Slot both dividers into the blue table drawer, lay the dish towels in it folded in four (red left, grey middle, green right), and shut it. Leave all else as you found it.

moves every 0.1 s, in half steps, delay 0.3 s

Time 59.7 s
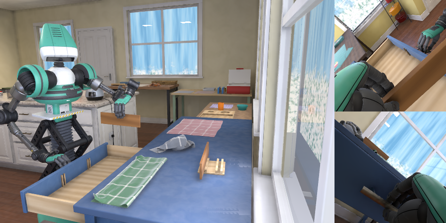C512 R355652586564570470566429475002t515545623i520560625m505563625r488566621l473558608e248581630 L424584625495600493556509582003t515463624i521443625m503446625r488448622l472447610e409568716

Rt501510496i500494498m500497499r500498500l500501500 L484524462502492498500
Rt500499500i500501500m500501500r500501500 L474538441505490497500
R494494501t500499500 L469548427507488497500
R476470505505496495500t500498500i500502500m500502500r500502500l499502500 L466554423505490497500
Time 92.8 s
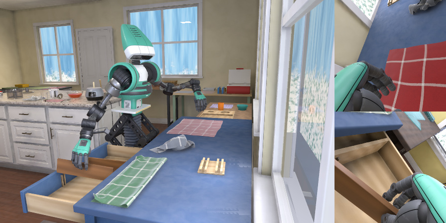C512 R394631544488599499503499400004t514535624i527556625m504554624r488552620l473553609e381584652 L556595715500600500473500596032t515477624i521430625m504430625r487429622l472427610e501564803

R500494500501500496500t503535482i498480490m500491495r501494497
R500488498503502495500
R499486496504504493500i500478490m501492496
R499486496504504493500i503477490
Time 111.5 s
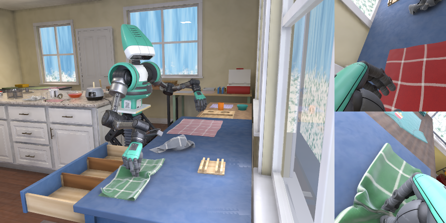C512 R464625511500600498471498404001t515532625i522548625m508548625r490541558l479541553e418585603 L556595715500600500473500596032t515477624i521430625m504430625r487429622l472427610e501564803

R502430500m499489494r499501499
R502418500498500502500r500501499
R502406500493500503500r500502499
R502400502493500503500
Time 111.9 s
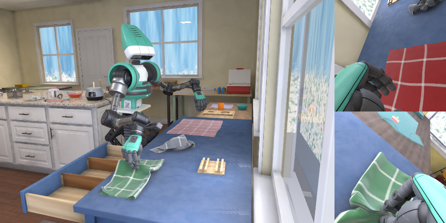C512 R463614511500600498471498404001t514532625i523547625m505548625r490542557l478541551e417584602 L556595715500600500473500596032t515477624i521430625m504430625r487429622l472427610e501564803

R502394502493500503500e499470469
R500394500493500505500
R490396500493500505500
R477402501491500502500
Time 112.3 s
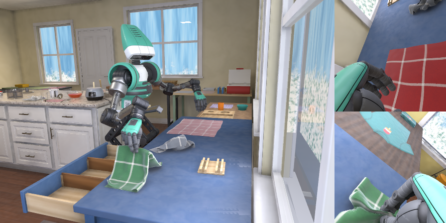C512 R464594511498600494471493404001t514532625i523547625m507548626r490543556l478541551e417580598 L556595715500600500473500596032t515477624i521430625m504430625r487429622l472427610e501564803

R463426500494488501500
R449456499496472501500
R433484497498464502500
R421498496500462500500
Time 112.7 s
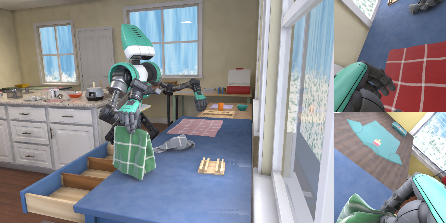C512 R460573511497599487472487405001t514532625i523547625m507548626r490543556l478541551e417574592 L556595715500600500473500596032t515477624i521430625m504430625r487429622l472427610e501564803

R417504495500462500500
R415504497498462502500e459516534
R413504497496462501500
R413504497498462500500
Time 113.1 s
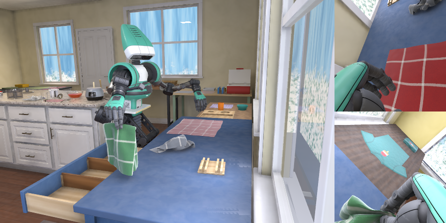C512 R446570510500599486498486401001t515532625i523547625m507548626r490543556l478541551e409576596 L556595715500600500473500596032t515477624i521430625m504430625r487429622l472427610e501564803

R412508499498462500500
R416508501498462502500
R421508505502464502500
R431506507503464505500
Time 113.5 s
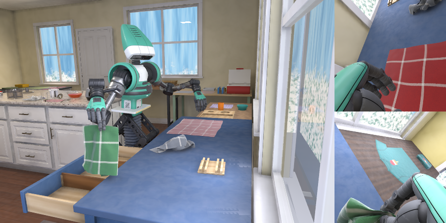C512 R427571509505599485526484405000t515532625i523547625m507548626r490543556l478541551e402579602 L556595715500600500473500596032t515477624i521430625m504430625r487429622l472427610e501564803

R439506509505462505500
R444506510505462505500
R446508512506464508500
R447508515506464508500
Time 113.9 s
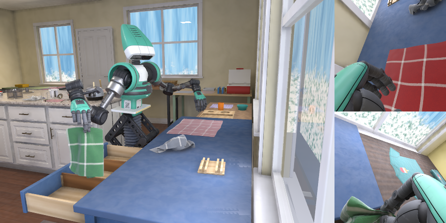C512 R411573510507599487551485415000t515532625i523547625m507547625r490543556l478541551e397577603 L556595715500600500473500596032t515477624i521430625m504430625r487429622l472427610e501564803

R447508517506464508500
R449508517506462508500
R449508517506462508500
R449508515506464508500e472454489
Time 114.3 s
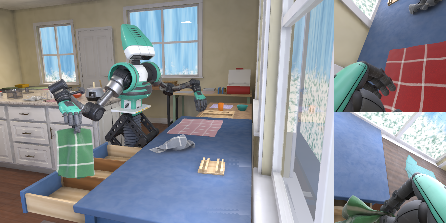C512 R400575513506600493573491432000t515532625i523547625m507547625r490543556l478541551e392571600 L556595715500600500473500596032t515477624i521430625m504430625r487429622l472427610e501564803

R449508515506464508500e463446494
R447508517505464505500e460440495
R445508518503474505500e469454499
R445506518
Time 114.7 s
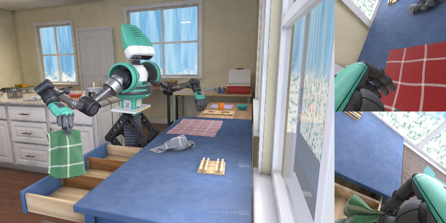C512 R388577516502600498589497454000t516532625i523547625m507547625r490543556l478541551e387563598 L556595715500600500473500596032t515477624i521430625m504430625r487429622l472427610e501564803

R449508517
R455508516
R471506512502500500500
hold
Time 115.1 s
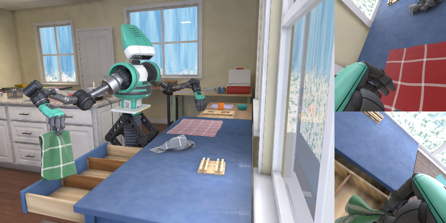C512 R376579520500600500595500468000t516532625i523547625m507547625r490543556l478541551e380553598 L556595715500600500473500596032t515477624i521430625m504430625r487429622l472427610e501564803

hold
hold
hold
hold
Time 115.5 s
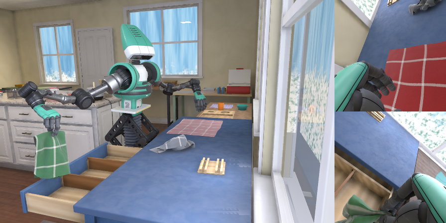C512 R371580522500600501595500468000t516532625i523547625m507547625r490543556l478541551e379552598 L556595715500600500473500596032t515477624i521430625m504430625r487429622l472427610e501564803

hold
hold
hold
hold
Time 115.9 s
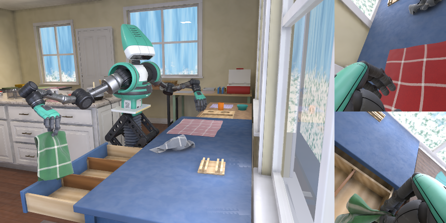C512 R372580522500600501595500468000t516532625i523547625m507547625r490543556l478541551e379552598 L556595715500600500473500596032t515477624i521430625m504430625r487429622l472427610e501564803

hold
hold
hold
hold
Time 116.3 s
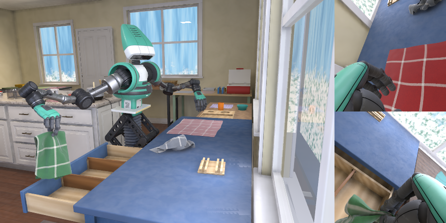C512 R372580522500600501595500468000t516532625i523547625m507547625r490543556l478541551e379552598 L556595715500600500473500596032t515477624i521430625m504430625r487429622l472427610e501564803

hold
hold
hold
R498522500
